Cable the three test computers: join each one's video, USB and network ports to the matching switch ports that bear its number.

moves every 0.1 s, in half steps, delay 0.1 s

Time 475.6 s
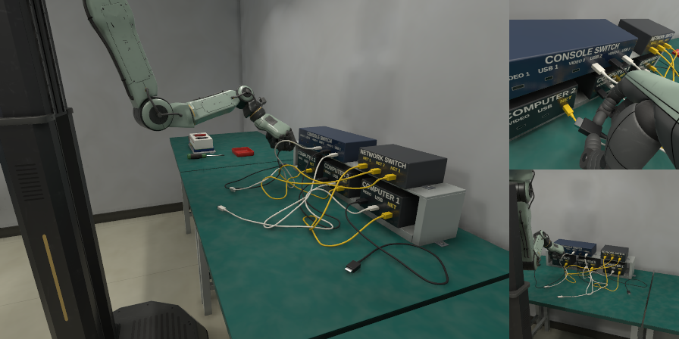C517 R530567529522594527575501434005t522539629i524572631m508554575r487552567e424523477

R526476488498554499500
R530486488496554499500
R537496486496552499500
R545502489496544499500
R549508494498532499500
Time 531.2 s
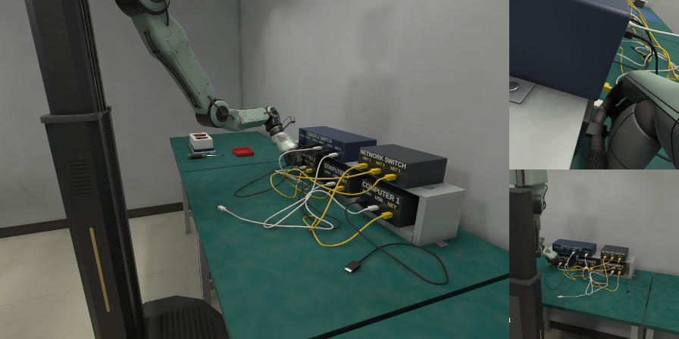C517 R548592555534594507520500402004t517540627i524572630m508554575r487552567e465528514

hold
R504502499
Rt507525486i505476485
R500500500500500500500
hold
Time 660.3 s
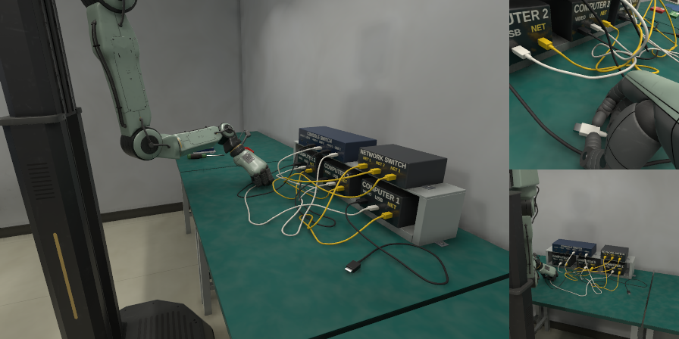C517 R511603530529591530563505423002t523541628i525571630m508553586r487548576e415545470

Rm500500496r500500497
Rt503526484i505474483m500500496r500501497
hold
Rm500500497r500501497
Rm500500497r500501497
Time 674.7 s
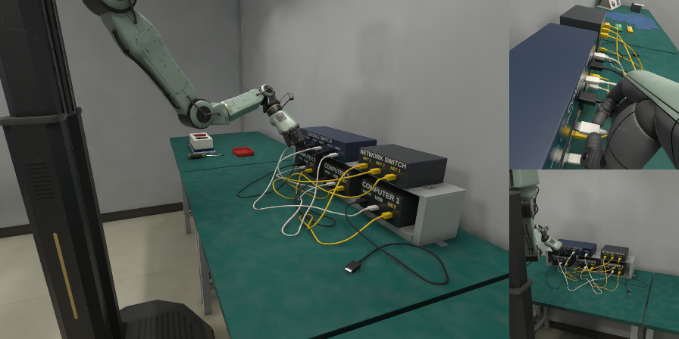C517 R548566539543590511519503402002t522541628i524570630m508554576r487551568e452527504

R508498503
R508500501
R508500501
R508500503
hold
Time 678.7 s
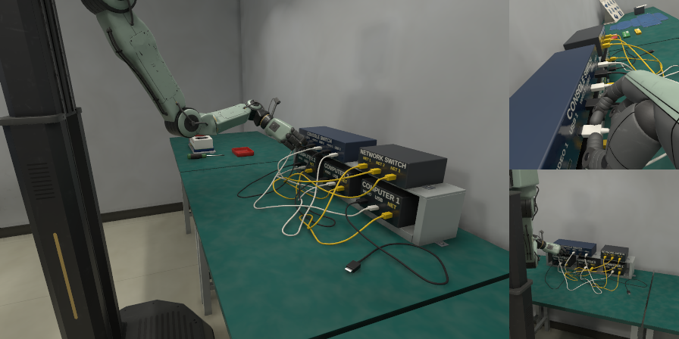C517 R551564540575565516519502402001t520541627i526570631m508554576r487552568e442533498

Rt506526486
R509500505
R511502506
R512502507500502500500
hold
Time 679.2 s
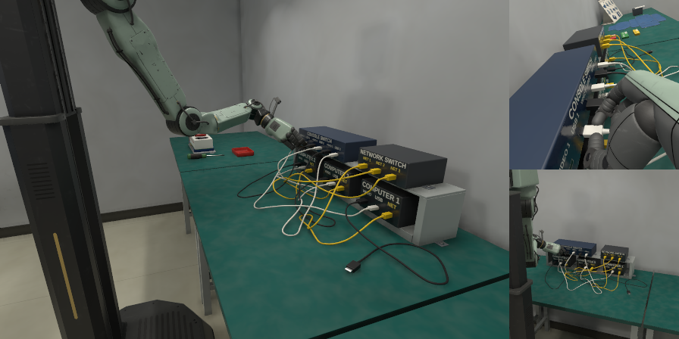C517 R552564541575565515518501402001t519542627i524571632m508554576r487552568e442533499

R514500507
hold
hold
R514502507505500504500
R515502506511500506500
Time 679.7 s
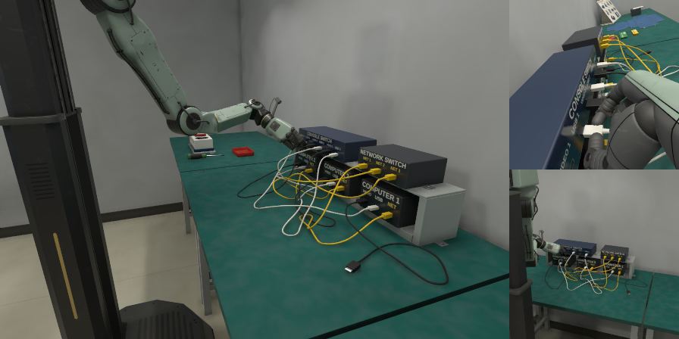C517 R552564541574565514517502401001t519542627i524571632m508554576r487552568e443532500

R513502505512498507500
R513500505512498509500
R513500505500498506500
R512502507489500502500
R511502506482500502500
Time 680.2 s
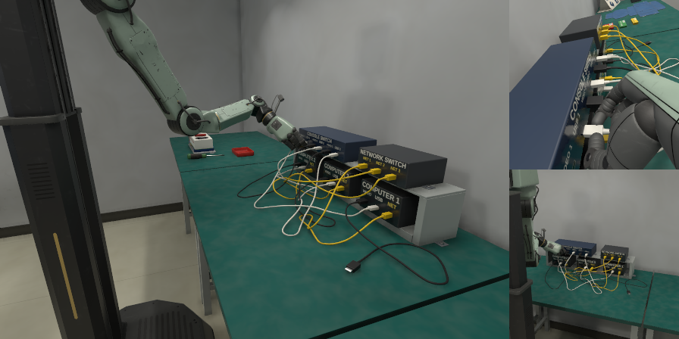C517 R552565541571568518517508402001t519542627i524571632m508554576r487552568e444532499

R511500506484500503500
R511502504496498505500
R511502504508498507500
R511502504510500508500
R511504504508500507500
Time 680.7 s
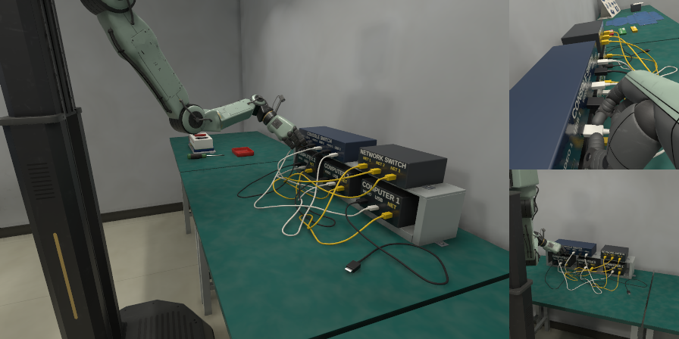C517 R552564541568571515517505402001t519542627i524571632m508554576r487552568e445531501

hold
hold
R513504505508498503500
R514504503511498506500
R515502506501500504500
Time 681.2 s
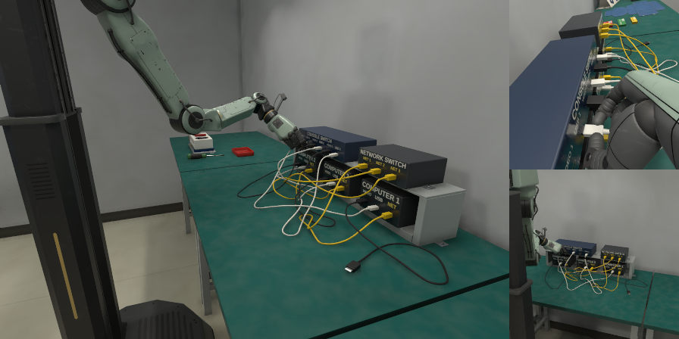C517 R552565541566572520517511402001t518542627i524570631m508554576r487552568e445531500

R514502507489500502500
R514502507481500499500
R514502507481500499500
R515502506495498502500
R517504506511498504500
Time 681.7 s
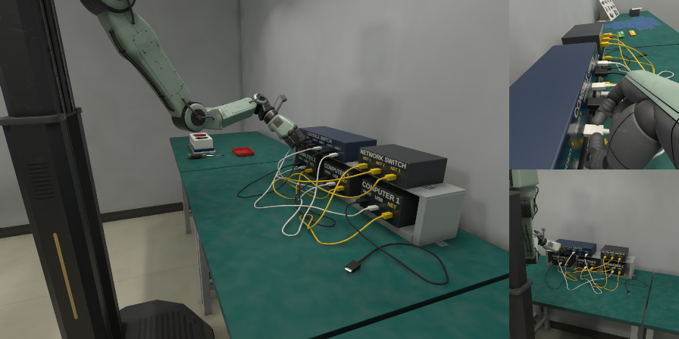C517 R552564541566575512517500401001t519542627i524571632m508554576r487552568e447529503

R517504506519500507500
R517504506517500506500
R517504506503498503500
R517502506491498501500
R516502508489500500500
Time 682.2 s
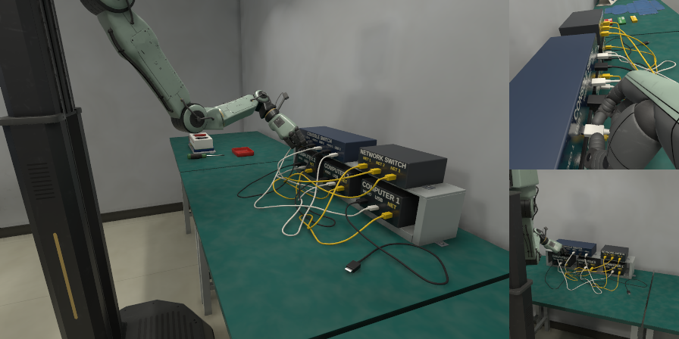C517 R552565541563575519517510402001t518542627i524571631m508554576r487552568e447530500

hold
hold
R516502508503498503500
R517500511504498506500
R519500511498498506500
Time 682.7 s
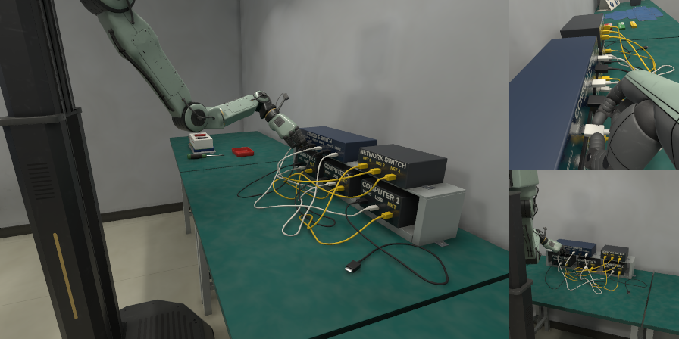C517 R552565541562576517517508402001t518542627i524571631m508554576r487552568e448530502

R519500511492498504500
R519500511496500505500
R516500510502500505500
R516502510501498504500
R517502511497498503500
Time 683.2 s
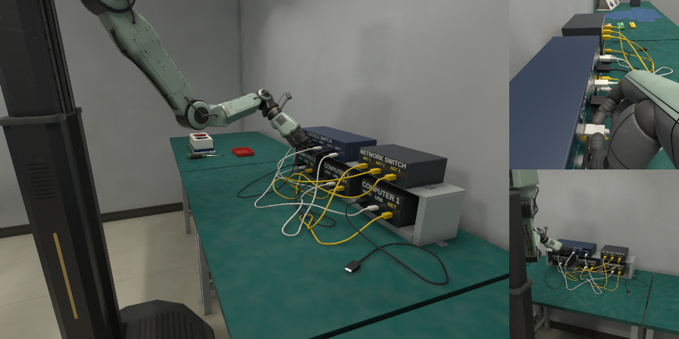C517 R553565541559579515517507402000t517543627i524571631m508554576r487552568e450528503

hold
hold
R509500505498500499500
R502500501496500499500t507518491i504480487m500500503r500499502
R497500501490500498500t506505498i502494495m500498508r500499506
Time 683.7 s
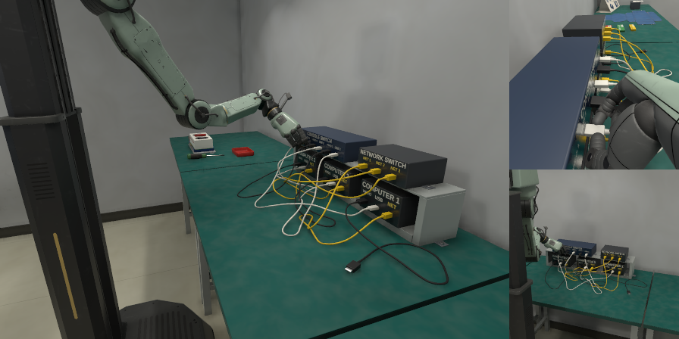C517 R553565541559580514517505402000t517543627i524571632m508554576r487552568e450527504

R497500501488498498500t504495501i499504498m500500509r500497511
R499498502492498499500t504494502i499505499m500500507r500497508
Rt503494502i498505500m500500506r500499506
Rt501497501i499503500r500500503
Ri500501500
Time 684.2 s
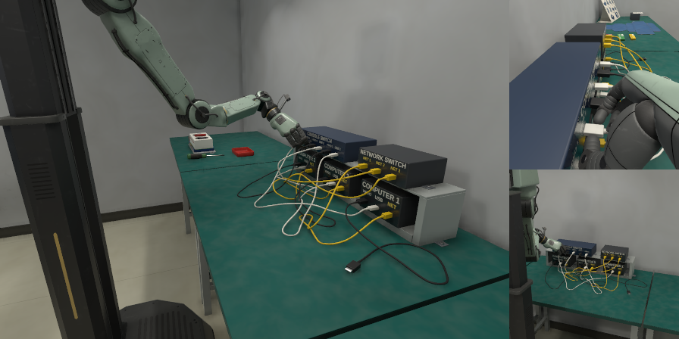C517 R553564541560580509518498402009t523537629i523577630m508552588r487548579e450527505

Rt499500500i500499500
Rr500500501
hold
Rm499500501
R492490497
R481472493499500502500m499501501
R464456482499500508500m500501500r500500499
R441446470498500516500
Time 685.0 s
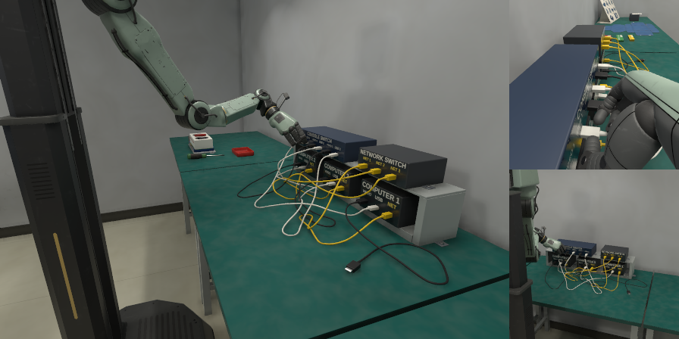C517 R551562541559580509518498402009t522536629i523576631m507552590r487548581e448528504

R430452453497496520500
R432468437496492518500
R436482423497490514500
R437488415498490510500
R442490408497488508500
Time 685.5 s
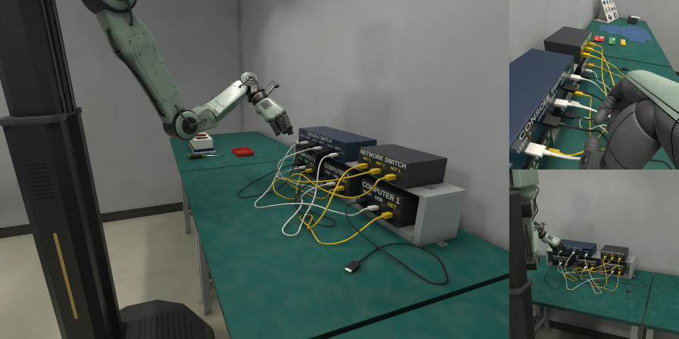C517 R533551526546588510524499403009t522536629i523576631m508553589r487548580e439536493

R450494405497488508500
R464498400497490508500
R485502395497492508500
R504506395498492506500
R517508395499494504500
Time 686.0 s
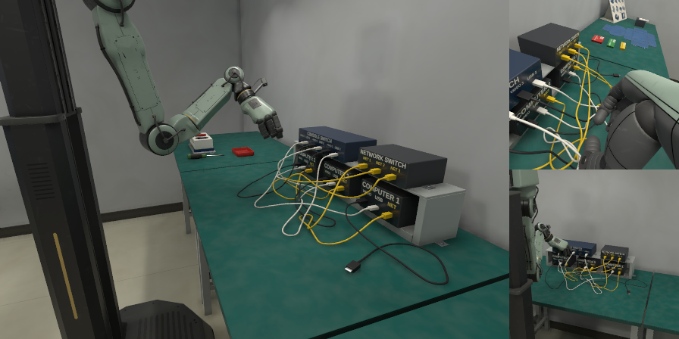C517 R521550500538591514534500406009t522536629i523576631m508553589r487548580e426543475

R523508396499494502500
R525510396497494501500
R525510396497494501500
R525510396498494499500
R526508394498496499500
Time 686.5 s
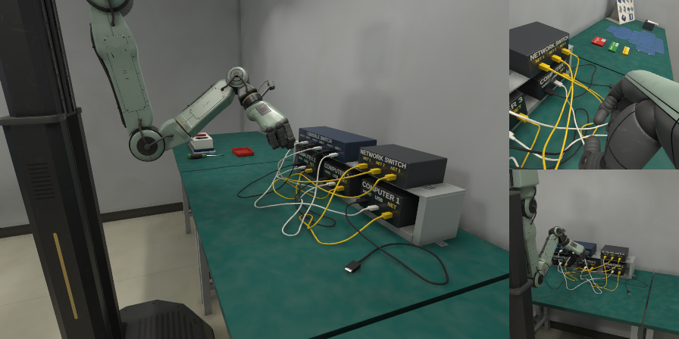C517 R527552471534593516541501409009t522536629i523576631m508553589r487548580e420544467

R526508394497496501500
R525510396497494501500
R526510394497494501500
R526510394499496502500
R526510394499496502500
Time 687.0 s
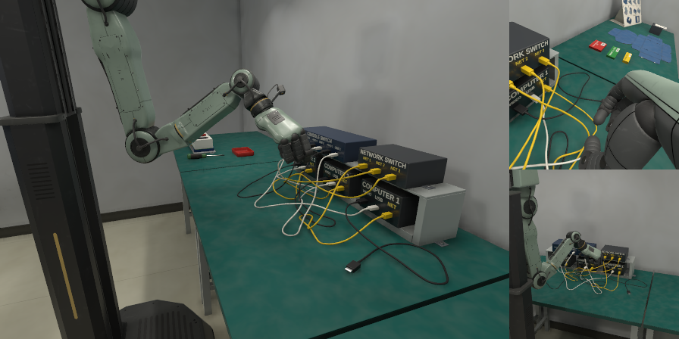C517 R533555442532593518547501411009t522536629i523576631m508553589r487548580e423544462

R527510397497494501500
R529516398497494501500
R530528400498494499500
R530542407498492499500
R532554414500492500500
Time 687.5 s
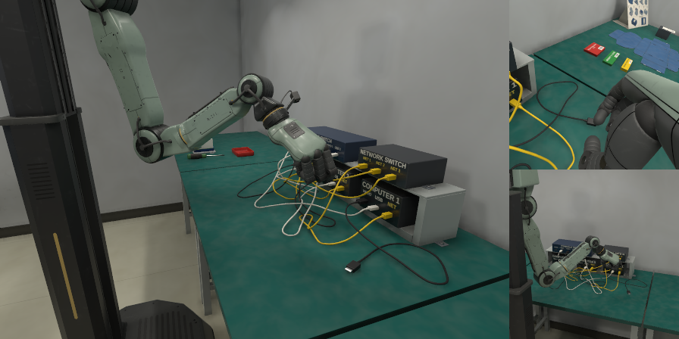C517 R541559413529594520552502415009t522536629i523576631m508553589r487548580e432542454

R533564421500492500500
R533572427500490500500
R531578433500490500500
R528578442498494499500
R518574462498498499500
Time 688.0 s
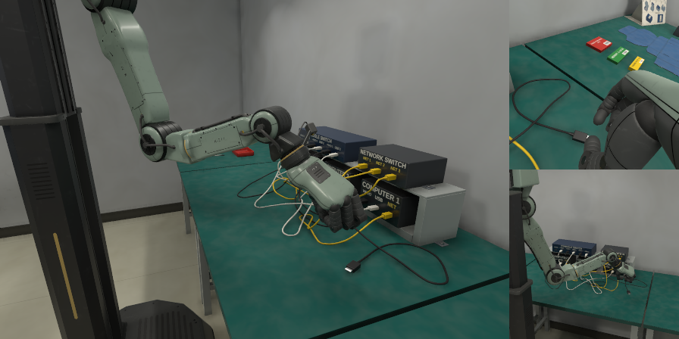C517 R549578392525594524560504420009t522536629i523576631m508553589r487548580e440538444

R510564478
R506548489
R504532495
hold
hold
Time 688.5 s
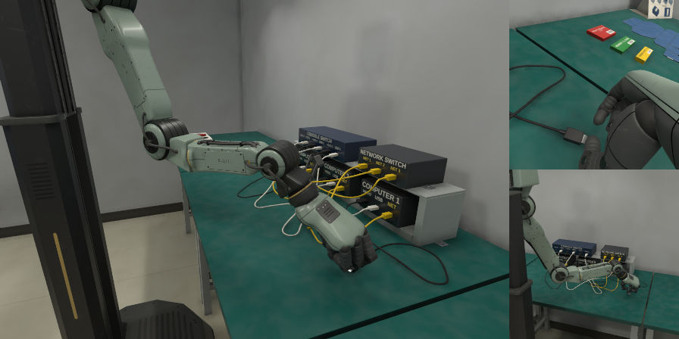C517 R552593385525594524561504421009t522536629i523576631m508553589r487548580e444536440

R499500502
hold
hold
R507506505500498500500t500498500i500502500
R515512512t500496500i499504500
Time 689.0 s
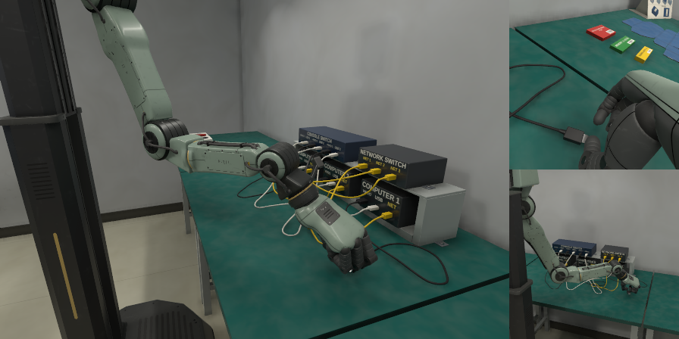C517 R552593385525594523561503421009t522536629i523576631m508553589r487548580e443537441

R523520519500498500500
R526528522500496500500i500502500
R520530516
R510528508
R503522503
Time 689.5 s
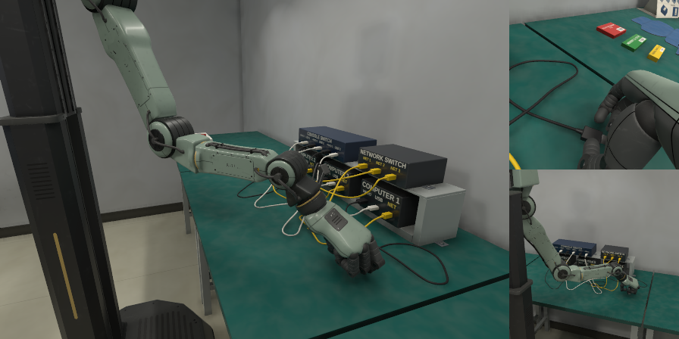C517 R557599390524594524563504423015t522533629i523580631m508553590r487548580e447535440

R500516500
R500510500
hold
hold
Rt500504500i500497501
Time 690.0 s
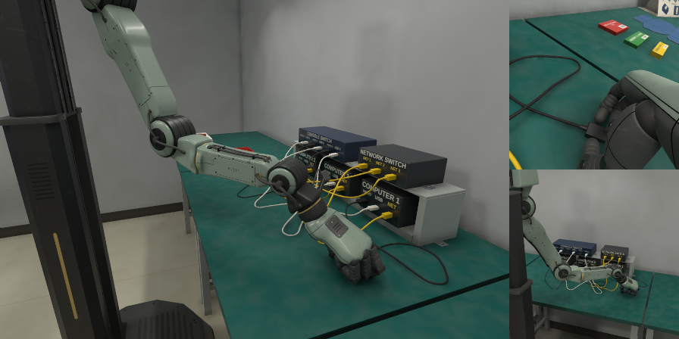C517 R558603390525594524563503423015t522532629i523580630m508553590r487548580e448534440

Rt500505500i500496501
Ri500496500
Ri500495500
Rt500502500i500495500
hold
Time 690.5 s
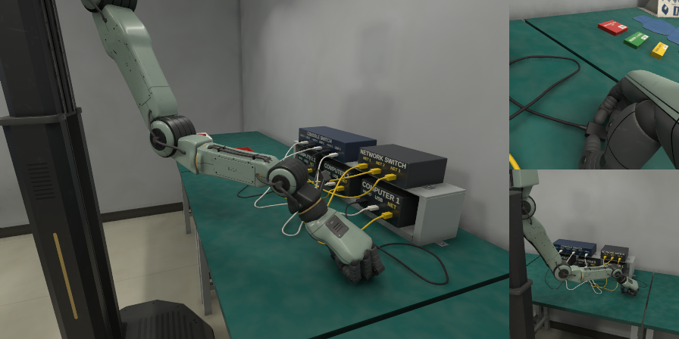C517 R558603390525594524563503422007t522537629i524575630m508553590r487548580e448534440

Rt500500499i500499499r500500499
Rt501505497i501494497m500500497r500500497
Rt501510495i502490495m500500496r500500496
Ri502489495m500500496r500500496
Rt501511496i502488495m500500496r500500496
Rm500500496r500500497
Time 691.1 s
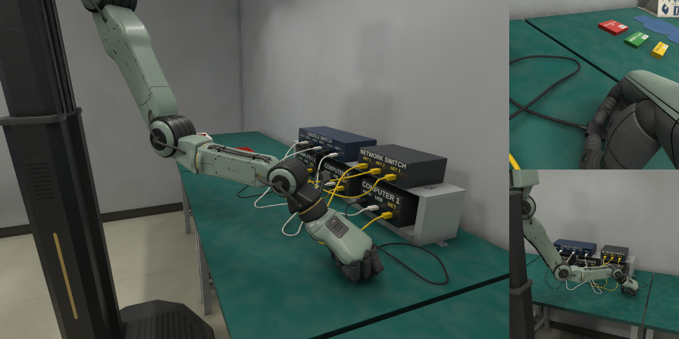C517 R558603390525594524563503423005t523539627i524573629m508553586r487548576e448534440

Rm500500496r500500497
Rm500500496r500501497
hold
Rm500500497r500501497
Rm501500497
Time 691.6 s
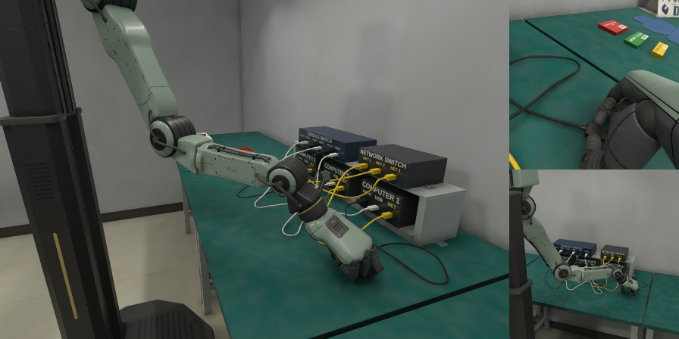C517 R558603390525594524563503423005t523539628i524573630m508553579r487549571e448534440

hold
Rm500501498r500502498
hold
hold
R493490502502502501500
R487476502502506501500
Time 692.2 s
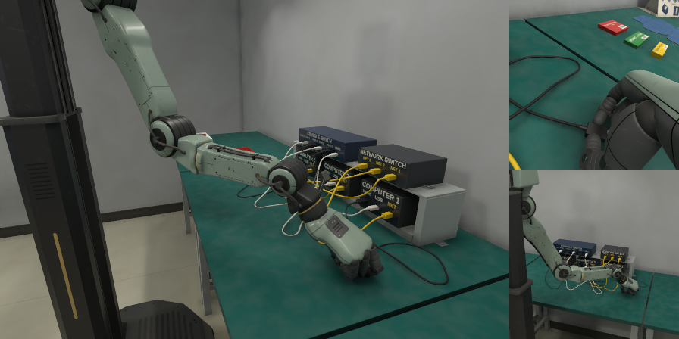C517 R558603390525594524563503423006t523539628i524573630m508554576r487552567e448534440

R475472499500520500500t501510496i502490495
R461478501500536500500t501508497i502491496
R457486501500542500500t501509496i502490495
R459492502500542500500t501511496i502488494
R461496503499542502500
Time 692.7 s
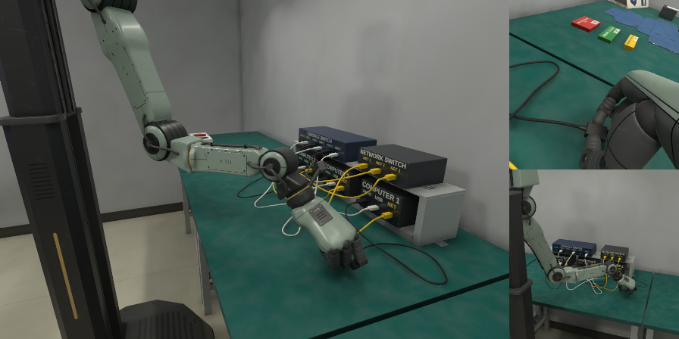C517 R550597390530594518543503410006t523539628i524573630m508554576r487552567e441539446

R461496503499542502500t501513495i502487494
R460496505500544500500
R459500508502544501500
R459500513501542503500
R458502516499542502500
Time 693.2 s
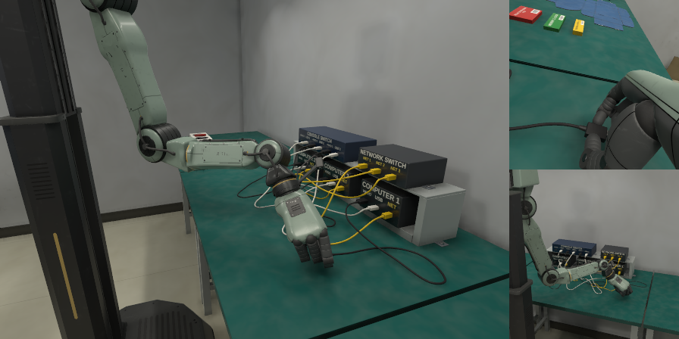C517 R539596390535594505504504400005t522539628i524573631m508554576r487552567e435541452

R458504521499544502500
R459504525500544500500
R460504528500542500500
R459506530501542503500
R459508530501544503500
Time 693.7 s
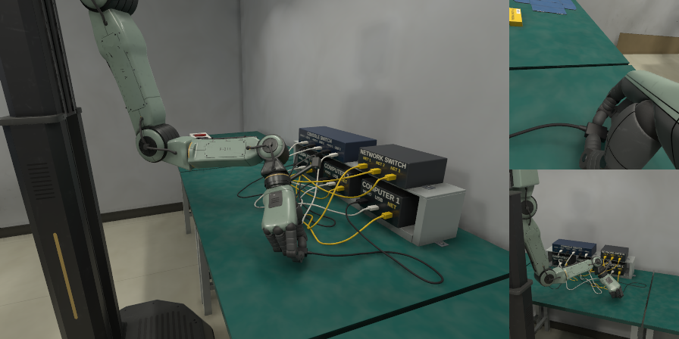C517 R528597396534593490464504407005t522539628i524573631m508554576r487552567e433542456

R460508528501542503500
R465506526501536503500
R471504521502530501500
R479504516502524501500
R485504512501516503500
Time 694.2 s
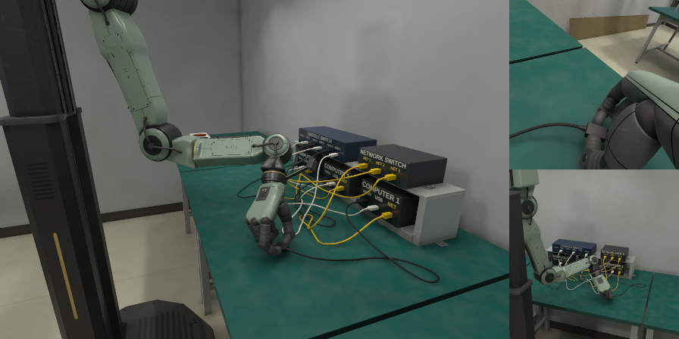C517 R517598402528594479433504426005t522539628i524573631m508554576r487552567e434542458

R493502506499508502500t501510496i502488493
Rt501506498i502492496
Rt500504498i501493496
R500500500502500501500
Rt500505499
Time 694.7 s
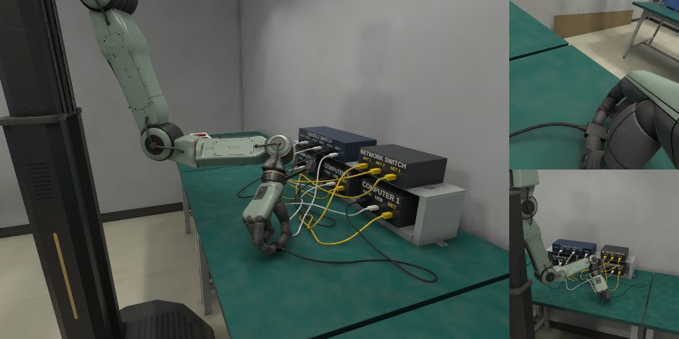C517 R515599404526594477428503431006t523538628i524573631m508554576r487552567e436542458

hold
hold
hold
hold
hold
R500508500
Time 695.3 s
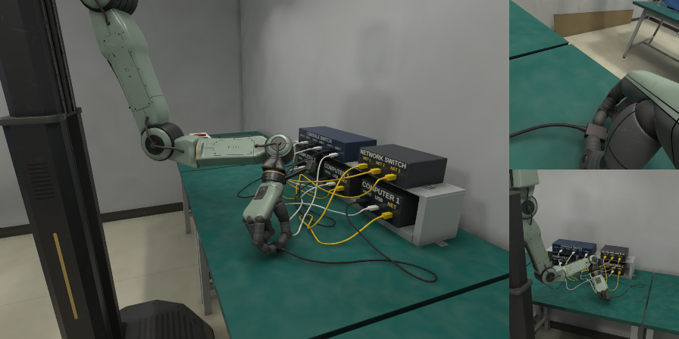C517 R515599404526594478428504431006t522538629i524572630m508554576r487552567e436541458

R500516500
R500516500
R500512500
R500508500
hold
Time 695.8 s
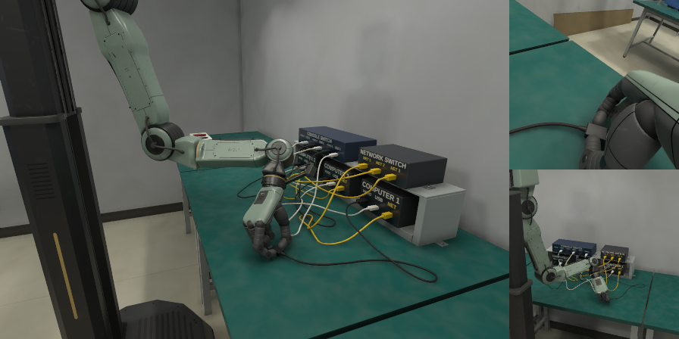C517 R515602404526594478427504431006t522538629i524572630m508554576r487552567e436541458

hold
hold
Rt501504499i501496498
Rt500501500i500499500
Rt500499500i500501500
hold
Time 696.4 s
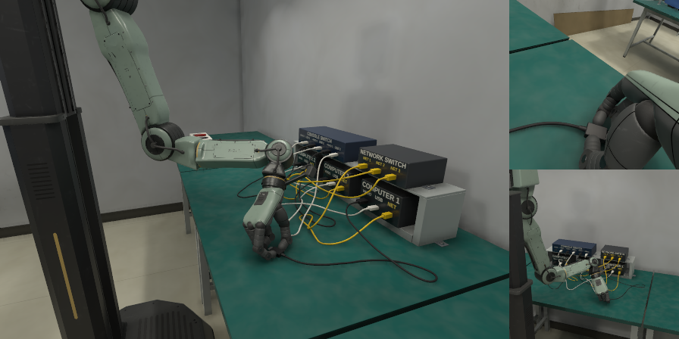C517 R515602404526594478428504431007t522537629i524573631m508554576r487552567e436541458

Rt500499500i500501500
Rt500499500i500501500
Rt500496500i499504500
Rt500495499i499506499m500499505r500498504
Rt500497500m500498508r500499506
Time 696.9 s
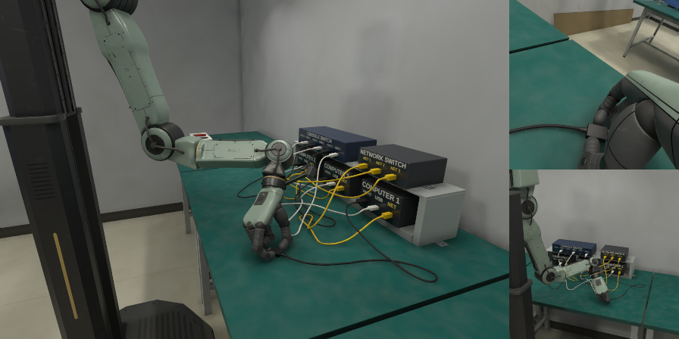C517 R515602404526594478428504431013t522534629i523577631m508554576r487551567e436541458

Rt500500499i500502500m500498509r500499506
Rt500501500m500500507r500499507
Rm500500505r500499506
R500496500m500501503r500499505
R500484500m500500502
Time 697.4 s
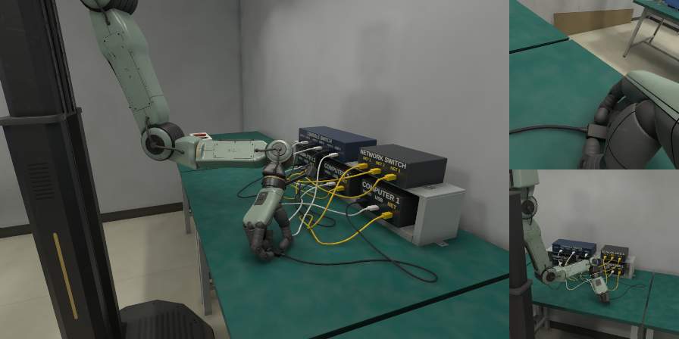C517 R515602404526594478428504431015t522532629i523580630m508552588r487549578e436541458

R500470500500494500500
R499464497500472500500
R499464496500452500500
R498474495500440500500
R500484494498434499500
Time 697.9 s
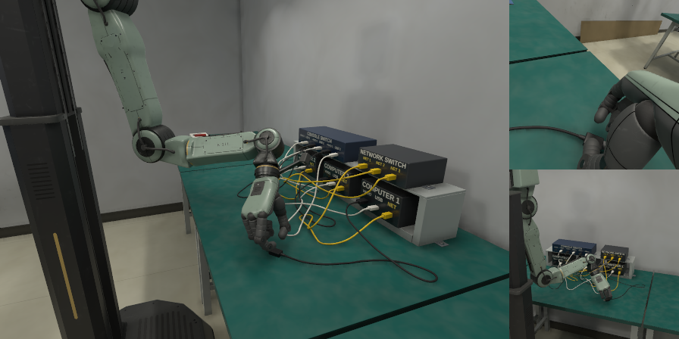C517 R516594403530594486448504415014t522533629i523580630m508552589r487549580e429543459

R503490492499432497500
R503494492499434497500
R500496494499440497500
R502496494501444498500
R504498495501448498500
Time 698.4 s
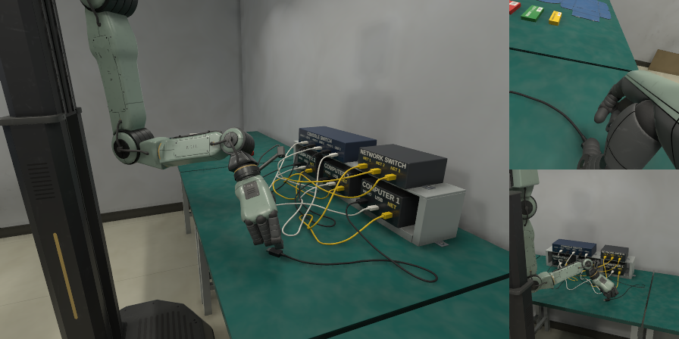C517 R516592403534594506507504400014t522533629i523580630m508552589r487549580e412545462

R502500494501452498500
R502498494501452498500
R504498495499452497500
R504500495498452499500
R504500495500454500500
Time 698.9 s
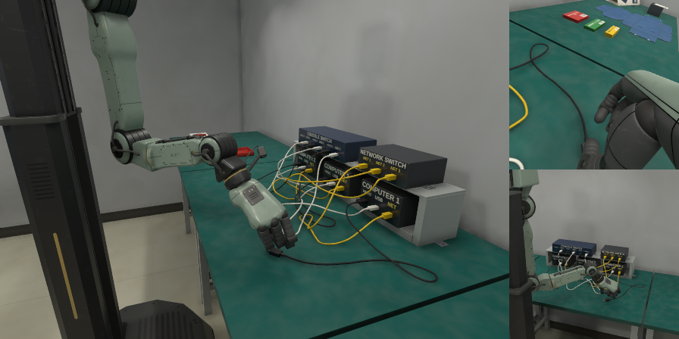C517 R517591402528594521552504415014t522533629i523580630m508552589r487549580e410545462

R505500493501452498500
R505500493501448498500
R507500494503446499500
R508502495502440501500
R508502495502436501500
